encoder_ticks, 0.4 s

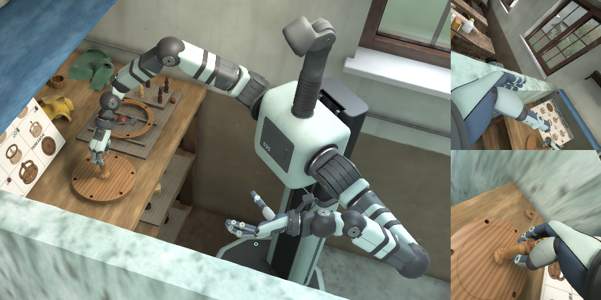R joints 126 28 -26 84 -43 -18 -50, 531 -383 114, -1 0 -100, 81 58 -1, 21, tips 10 20 104, 20 53 105, 5 55 105, -9 37 47. L joints 151 103 64 141 36 1 33, 421 216 445, 34 -93 10, -92 -31 25, 81, tips 13 10 103, 18 -89 104, 3 -89 105, -11 -90 102. Torso joints 756. Base. Camera 1026 869 1553, -44 -54 -72, -83 55 9
3480,2362,1755,3008,1554,1846,1474,21,10,20,104,20,53,105,5,55,105,-9,37,47,3765,3223,2777,3655,2458,2055,2424,81,13,10,103,18,-89,104,3,-89,105,-11,-90,102,756,0,0,2048

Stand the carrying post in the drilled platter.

3559,2208,1834,3247,1973,2170,2021,6,15,42,98,18,44,102,6,47,102,-8,36,47,3766,3223,2778,3655,2458,2054,2425,81,13,10,103,18,-89,104,3,-89,105,-11,-90,102,756,0,0,2048
